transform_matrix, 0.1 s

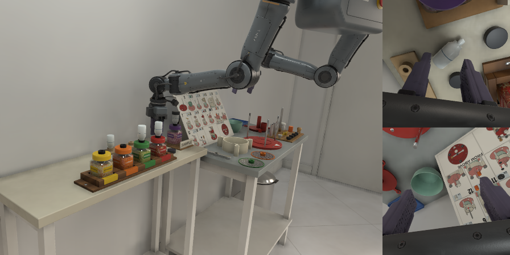R 546 -85 1051, 28 0 -96, 0 100 0, 94. L 449 450 882, 0 1 -100, -100 4 0, 44. Base. Camera -638 964 1220, 82 -52 -24, -52 -85 7
right matrix: -0.961 -0.001 0.276 0.546 0.000 1.000 0.001 -0.085 -0.276 0.001 -0.961 1.051; gripper: 0.094
left matrix: -0.043 -0.999 0.004 0.449 -0.999 0.043 0.010 0.450 -0.010 -0.004 -1.000 0.882; gripper: 0.044
base: 0.000 0.000 0.000

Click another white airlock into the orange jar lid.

left matrix: -0.334 -0.943 -0.001 0.448 -0.943 0.334 0.005 0.454 -0.004 0.002 -1.000 0.880
